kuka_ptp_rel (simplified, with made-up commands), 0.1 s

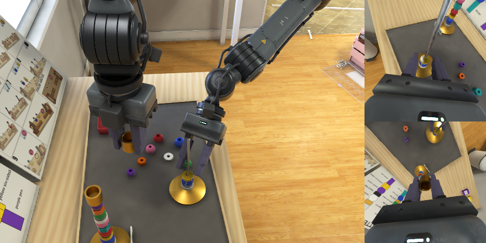R joints 127 19 -141 86 -54 37 -165, 572 -212 285, 0 0 -100, 67 74 0, 29. L joints 66 27 -103 97 -11 -28 -99, 529 -73 86, 50 -61 -62, -77 -64 0, 37. Torso joints 529. Base. Camera 973 -292 738, -64 29 -71, 41 91 0

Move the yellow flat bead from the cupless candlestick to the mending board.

R: GRIP(0.0)
L: PTP_REL {A1 -0.11, A2 -0.49, A3 0.02, A4 -0.87, A5 0.06, A6 0.37, A7 -0.07}
L: GRIP(34.9)
